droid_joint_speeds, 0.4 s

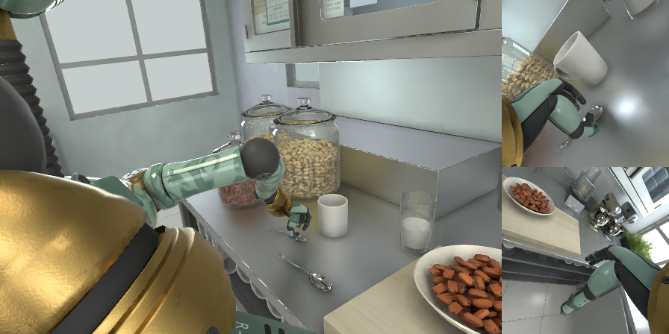R joints 146 69 83 111 101 98 -138, 346 -257 312, 0 0 -100, 100 0 0, 81, tips 13 -10 103, 18 89 104, 3 90 105. L joints 106 -4 -51 111 146 -35 -95, 373 426 18, 4 5 -100, -63 -78 -7, 12, tips 14 -22 90, 14 -56 92, 5 -36 62. Torso joints 758. Camera 341 -340 504, -10 93 -34, 99 7 -11

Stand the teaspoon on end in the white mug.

[0.00, 0.00, 0.00, 0.00, 0.00, 0.00, 0.00, 0.00, 0.000, 0.000, 0.000, 0.000, 0.000, 0.000, 0.000, 0.000, 0.000, -0.06, 0.36, -0.25, 0.15, -0.09, -0.49, -0.22, 0.85, 0.000, 0.000, 0.000, 0.000, 0.000, 0.000, 0.000, 0.000, 0.000, 0.000]
